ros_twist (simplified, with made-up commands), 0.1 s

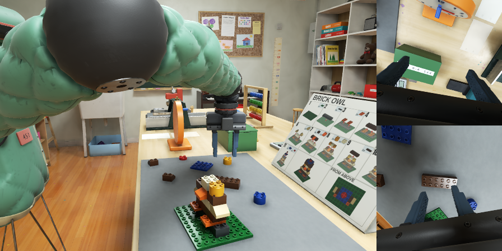R 737 -217 111, 0 0 -100, 96 -27 0, 46. L 824 251 294, 0 0 -100, 0 100 0, 110. Camera 446 -894 358, 25 94 -22, 97 -26 -1

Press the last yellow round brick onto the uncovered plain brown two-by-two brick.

right_twist: {linear: {x: 0.129, y: 0.257, z: -0.090}, angular: {x: 0.00, y: 0.01, z: -0.44}}
right_gripper: {position: 0.046}
left_twist: {linear: {x: 0.000, y: 0.005, z: 0.000}, angular: {x: 0.00, y: 0.00, z: 0.00}}
left_gripper: {position: 0.110}
